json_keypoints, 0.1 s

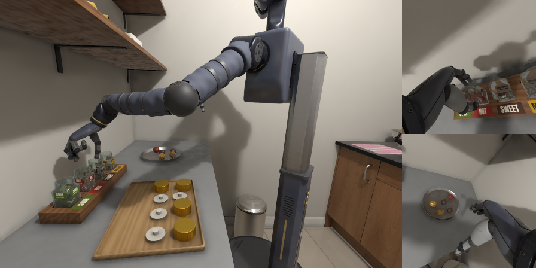R 434 73 305, 0 0 -100, 100 0 0, 96, tips 15 -12 123, 21 106 124, 4 106 125, -13 107 122, -28 104 102. L 482 638 156, 0 0 -100, -54 -84 0, 50, tips 15 -14 125, 24 -79 126, 6 -78 125, -10 -42 58, -22 -41 52. Base. Camera -249 866 395, 61 -76 -22, -78 -63 2
{"right": {"points": [434.3, 73.1, 424.8, 376.3, 73.0, 304.8, 492.3, 73.1, 304.8], "thumb": [14.9, -12.0, 123.1], "index": [21.1, 105.6, 124.2], "middle": [3.9, 106.3, 125.3], "ring": [-12.5, 106.7, 121.6], "little": [-28.1, 104.4, 102.2]}, "left": {"points": [481.3, 637.5, 275.6, 462.7, 608.4, 155.5, 500.3, 667.1, 155.7], "thumb": [15.2, -14.1, 124.5], "index": [23.8, -79.2, 126.0], "middle": [5.9, -78.4, 125.1], "ring": [-10.2, -42.1, 58.1], "little": [-22.3, -41.0, 52.2]}, "base": [0.0, 0.0, 0.000]}

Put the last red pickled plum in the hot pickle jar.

{"right": {"points": [434.3, 72.0, 424.9, 376.3, 72.1, 304.9, 492.3, 72.2, 304.9]}, "left": {"points": [502.8, 589.1, 281.3, 480.2, 560.7, 161.3, 526.0, 617.9, 161.4], "thumb": [15.4, -12.2, 124.5], "index": [23.7, -81.1, 125.9], "middle": [5.8, -80.9, 125.8], "ring": [-10.2, -39.1, 62.1], "little": [-21.3, -39.0, 57.3]}}
